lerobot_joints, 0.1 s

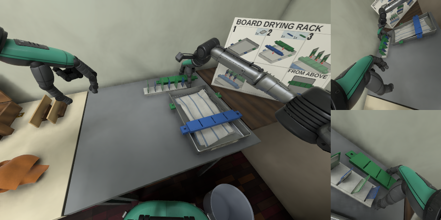R joints 92 23 -69 63 59 -61 21, 742 -93 17, 0 1 -100, 95 30 1, 96, tips 15 -9 124, 24 107 124, 7 105 126, -10 40 66, -22 39 59. L joints 117 88 -75 130 105 -72 3, 435 236 177, -1 0 -100, -75 66 1, 48, tips 15 -16 124, 24 -78 126, 7 -78 125, -10 -40 66, -21 -39 59. Torso joints 124. Base. Head 1 32. Camera 215 2 370, 65 2 -76, 2 -100 -1
{"right_j1.pos": 92.2, "right_j2.pos": 23.2, "right_j3.pos": -69.3, "right_j4.pos": 62.8, "right_j5.pos": 58.8, "right_j6.pos": -61.1, "right_j7.pos": 21.1, "right_grip.pos": 100, "right_thumb_x.pos": 14.9, "right_thumb_y.pos": -9.0, "right_thumb_z.pos": 124.0, "right_index_x.pos": 23.6, "right_index_y.pos": 106.8, "right_index_z.pos": 123.9, "right_middle_x.pos": 6.7, "right_middle_y.pos": 104.9, "right_middle_z.pos": 125.6, "right_ring_x.pos": -9.8, "right_ring_y.pos": 40.4, "right_ring_z.pos": 66.2, "right_little_x.pos": -21.7, "right_little_y.pos": 39.2, "right_little_z.pos": 59.5, "left_j1.pos": 116.9, "left_j2.pos": 88.2, "left_j3.pos": -74.8, "left_j4.pos": 129.9, "left_j5.pos": 105.2, "left_j6.pos": -72.2, "left_j7.pos": 3.4, "left_grip.pos": 50, "left_thumb_x.pos": 15.2, "left_thumb_y.pos": -15.6, "left_thumb_z.pos": 124.1, "left_index_x.pos": 23.6, "left_index_y.pos": -78.3, "left_index_z.pos": 125.5, "left_middle_x.pos": 6.6, "left_middle_y.pos": -78.1, "left_middle_z.pos": 125.2, "left_ring_x.pos": -10.2, "left_ring_y.pos": -40.3, "left_ring_z.pos": 66.1, "left_little_x.pos": -21.3, "left_little_y.pos": -39.5, "left_little_z.pos": 59.4, "t1.pos": 124.0, "forward.pos": 0.0, "left.pos": 0.0, "turn_left.pos": 0.0, "pan.pos": 1.4, "tilt.pos": 32.4}

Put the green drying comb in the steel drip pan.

{"right_j1.pos": 92.4, "right_j2.pos": 22.7, "right_j3.pos": -69.2, "right_j4.pos": 61.9, "right_j5.pos": 59.0, "right_j6.pos": -61.2, "right_j7.pos": 20.6, "right_grip.pos": 86, "right_thumb_x.pos": 14.9, "right_thumb_y.pos": 4.4, "right_thumb_z.pos": 124.5, "right_index_x.pos": 23.6, "right_index_y.pos": 106.1, "right_index_z.pos": 123.6, "right_middle_x.pos": 6.7, "right_middle_y.pos": 100.2, "right_middle_z.pos": 125.1, "right_ring_x.pos": -9.8, "right_ring_y.pos": 40.4, "right_ring_z.pos": 65.8, "right_little_x.pos": -21.5, "right_little_y.pos": 39.2, "right_little_z.pos": 59.6, "left_j1.pos": 116.9, "left_j2.pos": 88.3, "left_j3.pos": -74.8, "left_j4.pos": 129.9, "left_j5.pos": 105.2, "left_j6.pos": -72.2, "left_j7.pos": 3.4, "left_grip.pos": 50, "left_thumb_x.pos": 15.3, "left_thumb_y.pos": -15.8, "left_thumb_z.pos": 124.1, "left_index_x.pos": 23.6, "left_index_y.pos": -78.2, "left_index_z.pos": 125.5, "left_middle_x.pos": 6.6, "left_middle_y.pos": -78.0, "left_middle_z.pos": 125.2, "left_ring_x.pos": -10.2, "left_ring_y.pos": -40.3, "left_ring_z.pos": 65.7, "left_little_x.pos": -21.0, "left_little_y.pos": -39.5, "left_little_z.pos": 59.5, "t1.pos": 124.0, "forward.pos": 0.0, "left.pos": 0.0, "turn_left.pos": 0.0, "pan.pos": 1.4, "tilt.pos": 32.4}
